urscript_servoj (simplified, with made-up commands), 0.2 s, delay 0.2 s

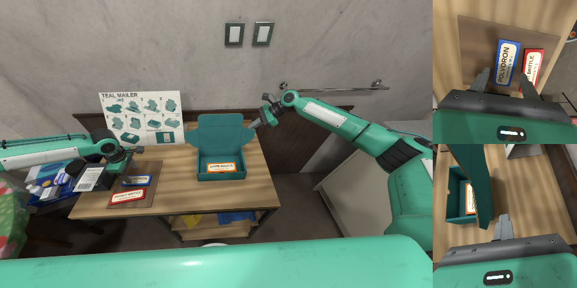R joints 70 49 -74 85 112 -64 -66, 666 -206 168, 6 67 -74, 100 0 9, 0. L joints 100 65 -122 116 83 -67 -40, 485 355 82, 0 0 -100, -100 2 0, 64. Torso joints 658. Base. Camera 134 -4 647, 67 -4 -74, -5 -100 0
right: servoj([1.2301, 0.8550, -1.2941, 1.4898, 1.9564, -1.1173, -1.1486])
right: rq_move(255)
left: servoj([1.7381, 1.1389, -2.1340, 2.0232, 1.4479, -1.1732, -0.7030])
left: rq_move(107)
set_torso([0.658])
set_base([0.000, 0.000, 0.0000])

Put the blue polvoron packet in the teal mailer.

left: servoj([1.6611, 1.1169, -2.1464, 1.9891, 1.3907, -1.1044, -0.6883])
set_base([0.000, 0.000, -0.0001])
